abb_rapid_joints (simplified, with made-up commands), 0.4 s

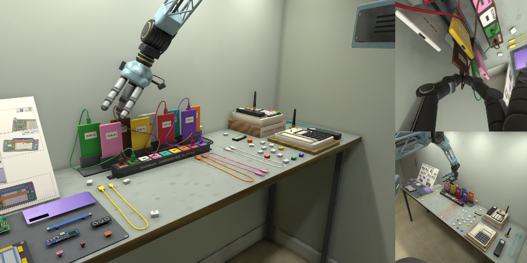R joints -45 70 7 64 28 29 -152, 617 767 1014, -1 48 -88, -100 6 4, 1, tips 0 -11 175, 30 124 158, 0 13 178, -30 126 155. Torso joints 769. Base. Camera -398 589 1231, 95 -9 -29, -9 -100 0
MoveAbsJ [-45.0,69.8,7.1,63.9,28.2,28.6,-152.5], v10, fine, tool0;
g_MoveTo 0.8;
Set_thumb [0.0,-10.8,174.7];
Set_index [30.3,124.1,157.5];
Set_middle [0.0,13.3,177.7];
Set_ring [-30.3,126.5,155.1];
Set_torso [769.1];
Set_base [0.0,0.0,0.0];

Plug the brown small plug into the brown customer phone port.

MoveAbsJ [-45.1,69.7,6.8,63.8,28.0,29.0,-152.1], v10, fine, tool0;
g_MoveTo 0.0;
Set_thumb [0.0,-9.8,175.7];
Set_index [30.3,126.8,154.9];
Set_middle [0.0,6.0,176.0];
